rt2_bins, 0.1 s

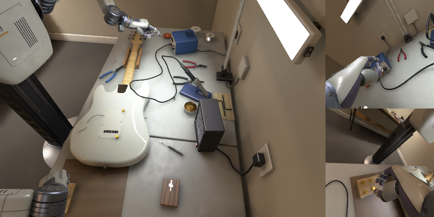R 426 -367 64, 0 0 -100, -87 50 0, 17, tips 15 31 124, 24 63 125, 6 63 125, -10 40 66, -22 39 59. L 430 464 138, 32 20 -93, -79 -48 -37, 0, tips 33 -78 94, 29 -110 121, 5 -40 64, -10 -37 59, -22 -37 54. Base. Camera 791 -405 716, -19 58 -79, 95 31 0

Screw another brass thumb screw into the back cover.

0 128 128 128 128 128 128 210 128 128 128 128 128 128 128 128 128 128 128 128 128 128 128 128 128 128 128 128 128 255 128 128 128 128 128 128 128 128 128 128 128 128 128 128 128 128 128 128
